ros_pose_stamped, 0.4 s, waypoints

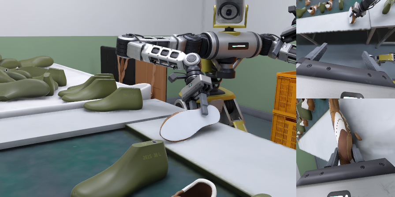R 422 -414 51, 65 -25 -72, -76 -18 -62, 38. L 365 21 256, 27 -73 -62, -93 -5 -35, 110. Camera 1223 -983 324, -88 42 -22, 43 90 1
right_pose: {position: {x: 0.4216, y: -0.4142, z: 0.0511}, orientation: {x: -0.685, y: 0.624, z: -0.351, w: 0.135}}
right_gripper: {position: 0.0383}
left_pose: {position: {x: 0.3647, y: 0.0209, z: 0.2557}, orientation: {x: 0.599, y: -0.672, z: 0.405, w: 0.159}}
left_gripper: {position: 0.1100}

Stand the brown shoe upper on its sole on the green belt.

right_pose: {position: {x: 0.4223, y: -0.4320, z: 0.0679}, orientation: {x: -0.717, y: 0.609, z: -0.331, w: 0.077}}
right_gripper: {position: 0.0344}
